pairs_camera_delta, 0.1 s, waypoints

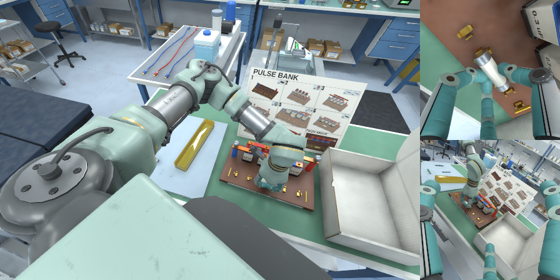R 375 226 204, -33 -66 68, 94 -18 28, 142, tips 0 -82 147, 71 41 147, -71 41 147. L 206 155 634, 5 58 82, 37 -77 52, 12, tips 0 21 145, 5 -10 142, -6 -10 142. Base. Head 39 51. Camera 634, 0 -63 -78

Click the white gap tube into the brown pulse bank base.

R: position x=+0 y=+0 z=+0 rotation rx=+0.0 ry=+0.1 rz=-0.1 | L: position x=-1 y=+4 z=+5 rotation rx=+0.0 ry=-0.6 rz=-0.1 grip=+17 thumb thumb_x=+0 thumb_y=-35 thumb_z=-23 index index_x=-29 index_y=+23 index_z=-32 middle middle_x=+29 middle_y=+23 middle_z=-32 | base forward=+0 left=+0 turn_left=+0.0 | head pan=-0.7 tilt=-0.2
